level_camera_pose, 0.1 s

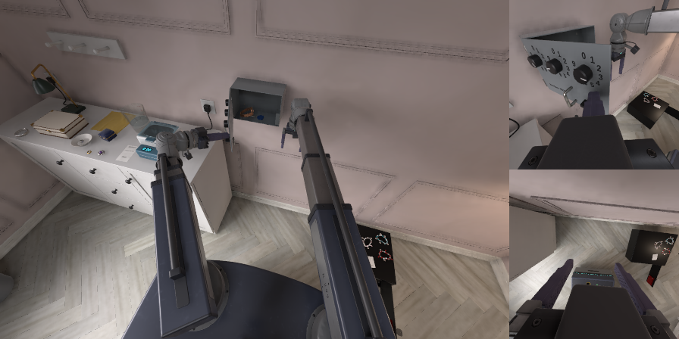R 186 693 691, 0 100 0, 96 0 -28, 80. L -120 540 609, 75 35 56, 60 0 -80, 0. Camera 1596, 0 78 62, 100 0 0
R547673423500600500596500472080 L470635402575535556560500420000

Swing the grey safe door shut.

L483635404574535558562500421000
